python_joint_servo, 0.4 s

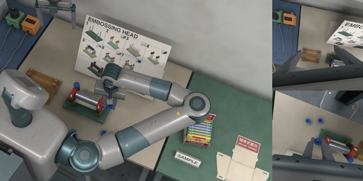R joints 102 40 -93 141 -81 86 -98, 391 -156 141, 1 0 -100, -30 95 -1, 27. L joints 119 41 -98 106 -66 95 -90, 549 208 293, 0 0 -100, 43 -90 0, 128. Torso joints 634. Base. Camera -295 -490 1617, 48 16 -86, 47 -87 10
right.servo_j([1.777, 0.704, -1.621, 2.456, -1.415, 1.509, -1.704])
right.gripper.move(0.027)
left.servo_j([2.078, 0.719, -1.712, 1.853, -1.156, 1.652, -1.577])
left.gripper.move(0.128)
torso.move(0.634)
base.move(0.000, 0.000, 0.000)

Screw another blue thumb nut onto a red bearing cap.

right.servo_j([1.768, 0.555, -1.592, 2.450, -1.404, 1.500, -1.860])
right.gripper.move(0.000)
left.servo_j([2.079, 0.719, -1.711, 1.853, -1.155, 1.652, -1.577])
